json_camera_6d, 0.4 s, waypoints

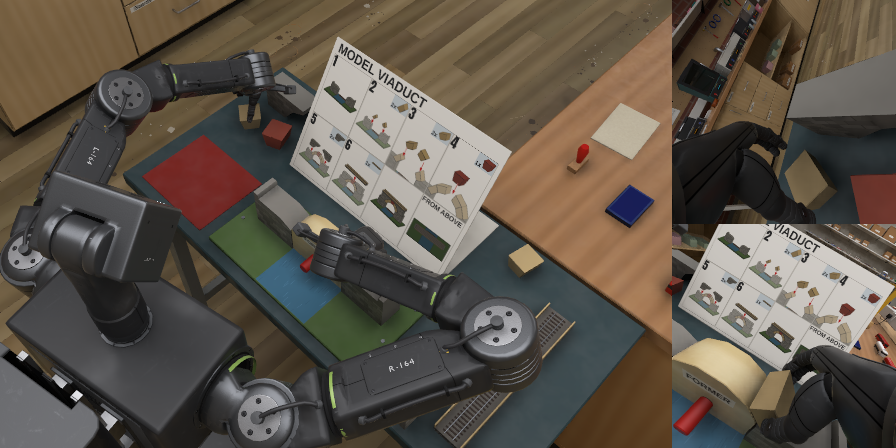R 30 58 1255, -17 43 89, 71 -57 42, 45, tips 12 11 104, 20 68 105, 5 68 105, -9 36 47, -18 35 43. L -196 -268 1561, -21 59 78, 15 80 -57, 72, tips 13 3 105, 20 -82 105, 5 -82 106, -9 -34 55, -18 -33 50. Base. Camera 1177, -1 -57 -82
{"right": {"position": [0.030, 0.058, 1.255], "rotation": [-0.686, -0.697, 0.207, 0.707, -0.572, 0.416], "gripper": 0.045, "thumb": [0.012, 0.011, 0.104], "index": [0.020, 0.068, 0.105], "middle": [0.005, 0.068, 0.105], "ring": [-0.009, 0.036, 0.047], "little": [-0.018, 0.035, 0.043]}, "left": {"position": [-0.196, -0.268, 1.561], "rotation": [0.966, -0.001, 0.257, 0.154, 0.805, -0.574], "gripper": 0.072, "thumb": [0.013, 0.003, 0.105], "index": [0.020, -0.082, 0.105], "middle": [0.005, -0.082, 0.106], "ring": [-0.009, -0.034, 0.055], "little": [-0.018, -0.033, 0.050]}, "base": [0.000, 0.000, 0.000]}

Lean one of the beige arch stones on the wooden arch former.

{"right": {"position": [0.029, 0.062, 1.262], "rotation": [-0.686, -0.697, 0.208, 0.707, -0.572, 0.415], "gripper": 0.030, "thumb": [0.013, 0.031, 0.100], "index": [0.019, 0.058, 0.104], "middle": [0.005, 0.058, 0.103], "ring": [-0.009, 0.036, 0.047], "little": [-0.018, 0.034, 0.043]}, "left": {"position": [-0.195, -0.268, 1.560], "rotation": [0.966, -0.001, 0.258, 0.153, 0.805, -0.573], "gripper": 0.072, "thumb": [0.013, 0.004, 0.105], "index": [0.020, -0.082, 0.105], "middle": [0.005, -0.082, 0.106], "ring": [-0.009, -0.034, 0.055], "little": [-0.018, -0.033, 0.050]}, "base": [0.000, 0.000, 0.000]}
